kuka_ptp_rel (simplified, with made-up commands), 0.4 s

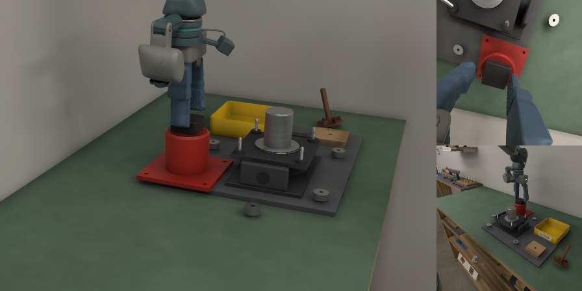R joints -19 56 62 0 62 2, 702 233 120, -1 0 -100, -29 96 0, 62. Torso joints 256. Camera 40 1086 488, 53 -77 -36, -82 -58 4

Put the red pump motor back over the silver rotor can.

PTP_REL {A1 0.21, A2 0.78, A3 0.46, A4 0.07, A5 -1.43, A6 -0.24}
